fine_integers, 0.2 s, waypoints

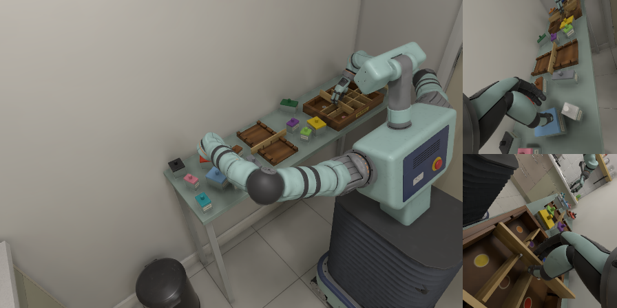R 522 -256 65, 12 0 -99, -3 100 0, 18, tips 12 24 104, 20 55 105, 5 55 105. L 459 423 144, 0 0 -100, -70 72 0, 26, tips 12 -20 105, 20 -59 105, 5 -58 106. Base. Camera -300 809 978, 65 -35 -68, -57 -81 -13
52190,-25593,6496,-387,30184,9,1832,1249,2404,10443,1971,5505,10516,520,5487,10500,45900,42284,14366,11816,-29093,-16,2569,1234,-2008,10463,2006,-5850,10530,494,-5825,10570,0,0,0

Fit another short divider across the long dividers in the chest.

52196,-25604,6487,-386,30172,15,990,1248,2829,10440,1972,5150,10515,521,5026,10502,45907,42310,14342,11654,-29132,-20,2549,1246,-2049,10461,2004,-5923,10531,490,-5734,10560,-5,9,0
